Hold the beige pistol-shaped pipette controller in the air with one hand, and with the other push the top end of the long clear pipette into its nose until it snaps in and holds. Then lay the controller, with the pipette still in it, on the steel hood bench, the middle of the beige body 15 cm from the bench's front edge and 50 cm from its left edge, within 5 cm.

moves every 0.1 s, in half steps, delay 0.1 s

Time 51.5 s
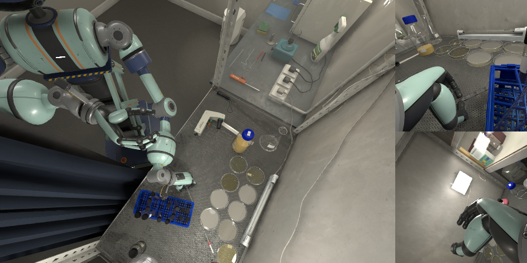C567 R480604297597501522522524405040t515519625i524574625m506574625r490541566e346605313 L502737273513594469408500461000t517465607i519445608m507457574r490460566e471691363

Lt501497498i501503498m500500497r500500497
Lt501496498
Lt500496499i500503499m500500497r500500497
Li500503499m500500497r500500497
Lm500500497r500500497
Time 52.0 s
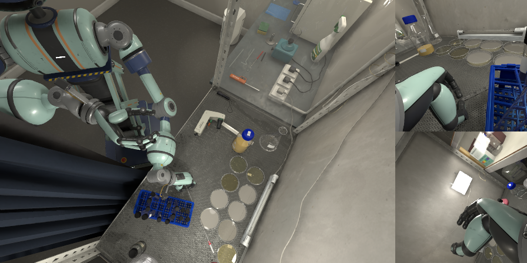C567 R480604297597501522522524405040t515519625i524574625m506574625r490541566e346605313 L502737273513594469408500461000t518465606i519445607m507457571r490460562e471691363

Lm500500497r500500497
L499498506i500504498m500500497r500499497
L492498519i501504498m500500497
L485498534
L481498550t500496498m500499498r500499499
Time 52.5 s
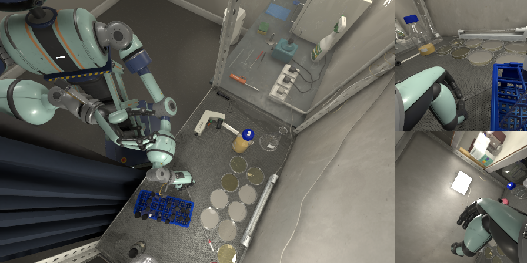C567 R480604297597501522522524405040t515519625i524574625m506574625r490541566e346605313 L500737275513594469408500461000t518465606i519446607m507457566r490459558e472692364

L476498563e509518531
L473500569e512518537
L473500569e508518537
L475500571e508518541
L481500572500502500500
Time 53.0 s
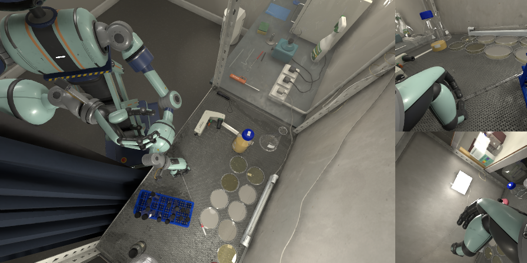C567 R480604297597501522522524405040t515519625i524574625m506574625r490541566e346605313 L494737292513594468408500461000t517465606i519446608m507456564r490458557e476699378

L487502576500506500500
L491500575500506500500
L498500577502508500500
L501500574502510500500e525494554
L503500570500508500500e527490552
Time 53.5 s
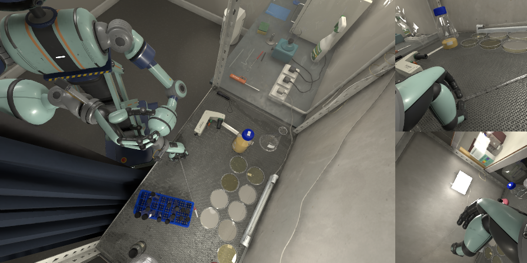C567 R480604297597501522522523405040t515519625i524574625m506574625r490541566e346605313 L491737312511594468406500467000t517464606i519446607m507456564r490458557e482702397

L502500564500508500500
L501500552500506500500
L502500536500504500500t501498499i500502499
L500500518t500499500i500501500
Lt500501500i500499500
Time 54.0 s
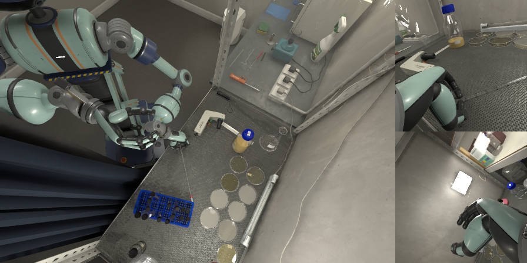C567 R480604298597501522522523405040t515519625i524574625m506574625r490541566e346605313 L491737325509594467404500473000t518465606i519446608m507456564r490458557e489699413

L500500504
Lt500501500i500499500
Lt500501500i500499500
Lt500504501i500497500
L500500502t500508500i499490500m500501503r500501503
Lt499510502i498488500m500500506r500501505
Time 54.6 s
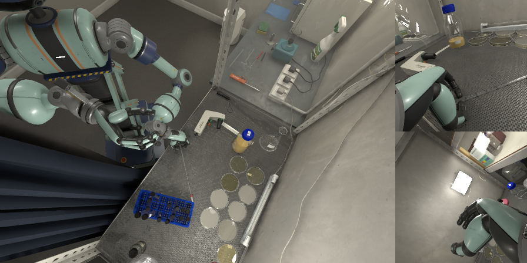C567 R480604297597501522522523405040t515519625i524574625m506574625r490541566e346605313 L491737325509594467404500472002t518467606i519444607m507456564r490458557e489699414

Lt499509502i498492500m500501507r500501506
L500498500t499506501m500500506r500501505
L503486492t500501500m499500504r500501504
L508474477502500500500t500496499i500503499m499500501r500500501
L514474454510500503500t500494499i500504499m500500497r500500497
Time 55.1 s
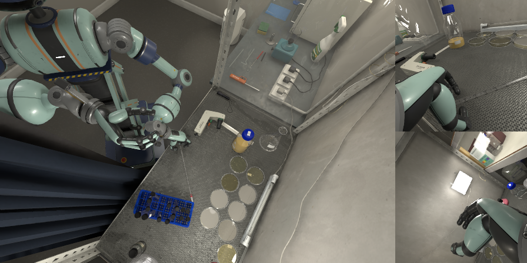C567 R480604298597501522522523405040t515519625i524574625m506574625r490541566e346605313 L492736324509594467404500472017t517477607i517433607m506457573r490460565e489699413

L517482432519500506500r500500497
L524488413525500508500t500499501i500500501m500500502r500500502e479484371
L527492405529500509500t500501500i500500501r500500503e474472360
L526492413527500509500t500500501i500499501m500500502e469466366
L519494428523502508500i500499500m500500501
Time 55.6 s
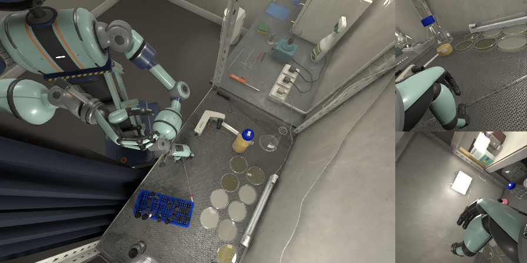C567 R480604297597501522522524405040t515519625i524574625m506574625r490541566e346605313 L498732305504599485404500472011t517472606i518435608m506457573r490460565e486696387

L513494448517502504500
L509494467510500503500
L505496485
L500498500500500500500
hold
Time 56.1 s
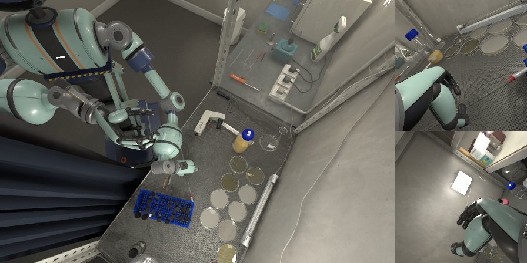C567 R480604297597501522522524405040t515519625i524574625m506574625r490541566e346605314 L501731292499600500404500472011t517472607i518434608m506457574r490460566e481689369

hold
hold
hold
hold
L496508500500504500500
L492518499500506500500
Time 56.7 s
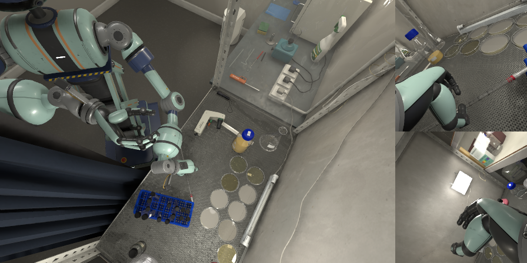C567 R480604297597501522522524405040t515519625i524574625m506574625r490541566e346605314 L501732292500600500404500473011t517472607i518434608m506457574r490460566e481689370

L492520501
L494516503500502500500
L496512502
L498510502
L498506504
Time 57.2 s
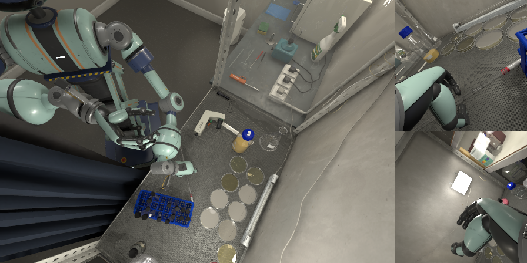C567 R480604297597501522522524405040t515519625i524574625m506574625r490541566e346605314 L500737291500600501403500476011t517472607i518434608m506457574r490460566e479691370

L498502504
hold
Lt501498499i500501500
Lt500495499i500504500
Lt500495500
Li500504501
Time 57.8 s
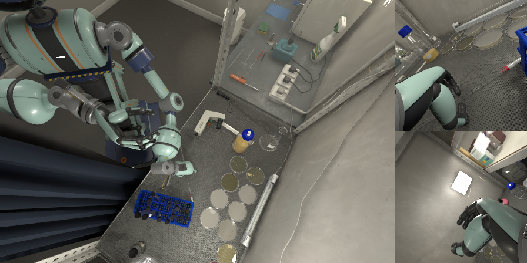C567 R480604297597501522522523405040t515519625i524574625m506574625r490541566e346605314 L500737291500600500403500476008t518469606i518436607m506457574r490460566e479691370

Li500504501
Lt500499500i500504501
Lt500498500i500505500
Lt500498500i500505500
Lt500497500i500505500
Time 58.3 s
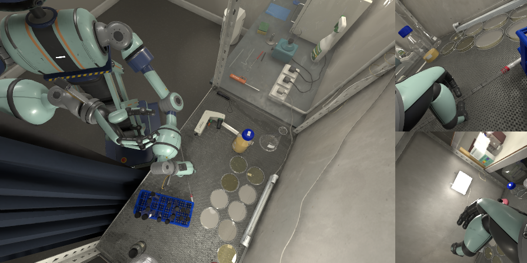C567 R480604298597501522522523405040t515519625i524574625m506574625r490541566e346605314 L500737291500600500403500476001t517465607i518442608m506457574r490460566e479691370

Lt500501499i500501500
Lt501499498i501502499m500499498r500500499
Lt501498498i501502498m500500497r500500497
Lt501496498i501503498m500500497
Li500503499m500500497r500500497
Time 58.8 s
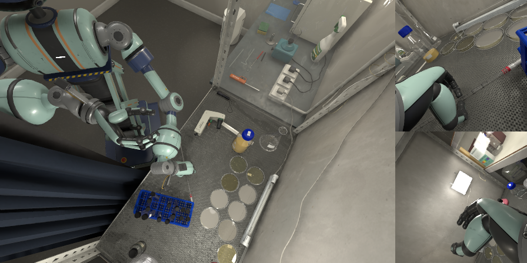C567 R480604297597501522522524405040t515519625i524574625m506574625r490541566e346605314 L500737291500600500403500476000t518465606i519444607m506456572r490460564e479691370

Lt500497499m500500497r500500497
Lm500500497
Lm500500497r500500497
L498498504m500500497r500499498
L498494504
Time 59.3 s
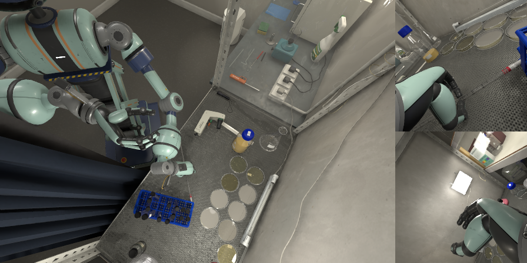C567 R480604297597501522522523405040t515519625i524574625m506574625r490541566e346605314 L500737291500600500403500476000t518464606i519445607m506457567r490460560e479691370

L501488506m500499498r500499499
L501482510
L501478514
L502476520
L504472524
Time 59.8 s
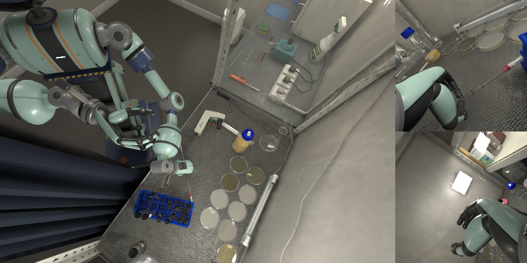C567 R480604297597501522522524405040t515519625i524574625m506574625r490541566e346605314 L500734293500600500403500476000t518464606i519444607m506456564r490458558e480691371

L507468525
L507468525
L502482518
L501494508
L500498504
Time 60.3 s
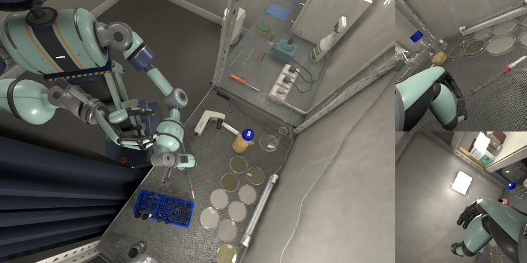C567 R480604297597501522522523405040t515519625i524574625m506574625r490541566e346605313 L501728298500600500403500476000t518464606i519444607m506455564r490458558e484690376

hold
hold
hold
hold
L498496502498500500500
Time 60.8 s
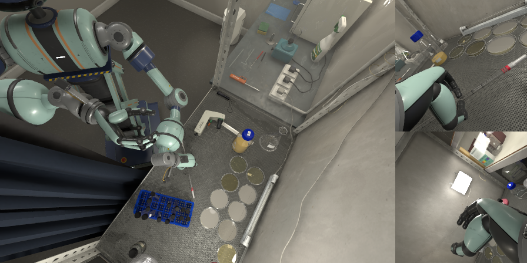C567 R480604297597501522522524405040t515519625i524574625m506574625r490541566e346605313 L501728298500600500403500476000t518464606i519444607m506455564r490458558e484690376

R498502500494502503500 L500488504494500501500
R495502494488504505500 L501478506488500503500e506492499
R493502491484506506500 L503464506480502504500
R493502489481508508500 L503454506474502505500
R492504485477508510500e506506499 L504450502471500507500
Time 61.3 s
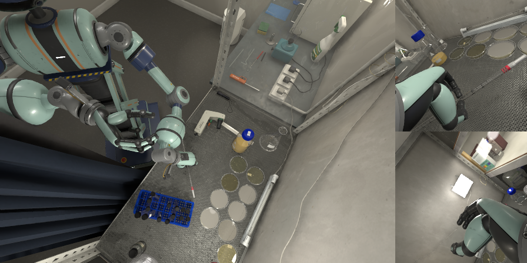C567 R479605295598505520518517403040t515519625i524574625m506574625r490541566e346604314 L502723298498600492403496476000t518464606i519444607m506455564r490458558e487690379

R492504483475510511500e508514497 L507448493469500507500
R492506483477510510500e508514497 L511448485467502507500
R493506489481508510500 L512450479465502508500
R495502492487506507500 L512450479465502510500
R496500496490502503500 L510448479467502509500
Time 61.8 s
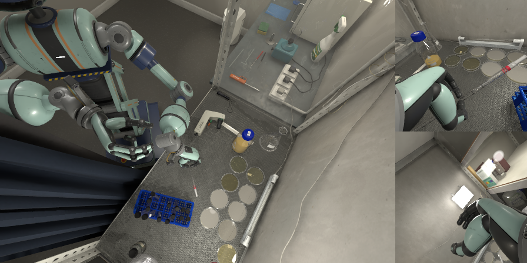C567 R477607290598518509510498401040t515519625i524574625m506574625r490541566e346603314 L504709293491592462403483481000t518464606i519444607m506455564r490458558e491690386

R498498500494502501500 L510448479467500507500
L508450479465500508500
L506450481465502508500e498502498
R498500504 L504446483464502506500
L501442488466502503500
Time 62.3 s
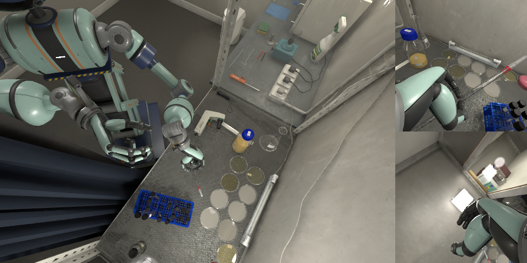C567 R477607289598520507508493401040t515519625i524574625m506574625r490541566e346603314 L506695286484574435405470490000t518464606i519444607m506455564r490458558e492691390

L495438490466504503500
L491436495464504504500
L488434497464504504500
L484430502466506501500e492506497
L480428506466506499500e494506497
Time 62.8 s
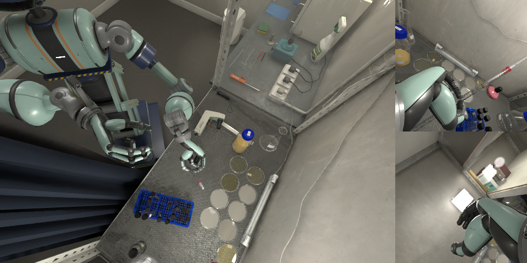C567 R477607289598520507508493401040t515519625i524574625m506574625r490541566e346603314 L504677282479549415406466504000t518464606i519444607m506455564r490458558e490693392

L477424508464506500500e489510493
L473422511466506497500e485512489
L469418513466506497500e484508485
L467418515466506497500i501504498r500499499e484510483
L467420515466506497500e484510479
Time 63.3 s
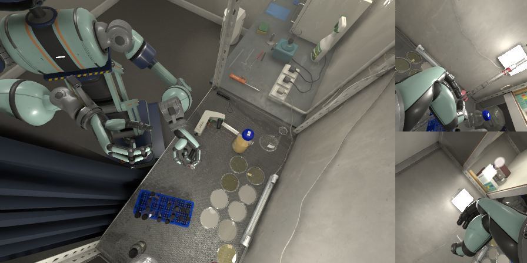C567 R477607289598520507508493401040t515519625i524574625m506574625r490541566e346603314 L497655283474520406406471520000t518464606i519444607m506455564r490458558e488696394

L469422513466506497500
L473428513470506497500
L477440512476504496500
L481456510482504498500
L487470507488502499500
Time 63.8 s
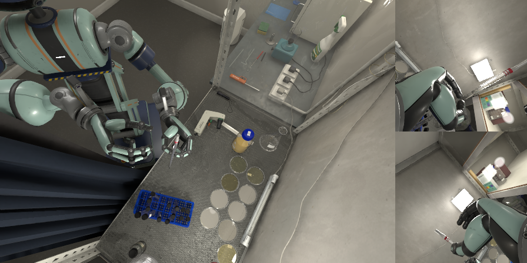C567 R477607289598520507508493401040t515519625i524574625m506574625r490541566e346603314 L489634286469493405407481532000t518464606i519445607m506455564r490457557e485698391

L494484505
L498494502496500500500
hold
hold
R513504505500500498500t500502500i500498500m500498500
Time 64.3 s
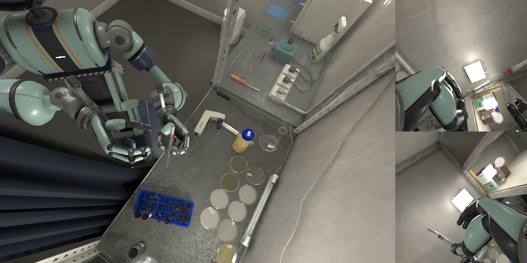C567 R477607289598520507508493401040t515519625i524574625m506574625r490541566e346603314 L487630286468487406407484534000t518464606i519445607m506455564r490457557e483699390

R527512505497498494500t500506500i500495500m500495500
R535516507497498494500i500495500
R537516504499500494500t500505500i500495500m500495500
R531510505i500498500m500498500
R525506506500500498500t500507498i500496499m500496499r500500498
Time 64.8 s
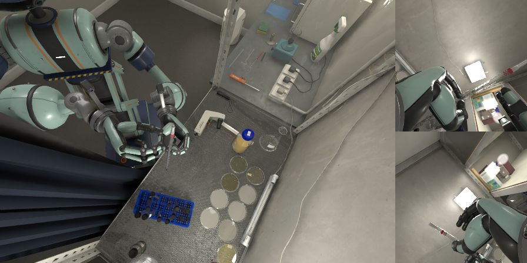C567 R484610289598516507509491401028t515525625i524568625m506569625r490541566e353609315 L488630286468487406407483534000t518464606i519445607m506455564r490457557e483699390

R523502506t500501500i500499500m500499500r500499500
R519502506t500504499i500498499m500498499r500500499
R511502505t500498501i500501501m500500501r500500501
hold
R498500504
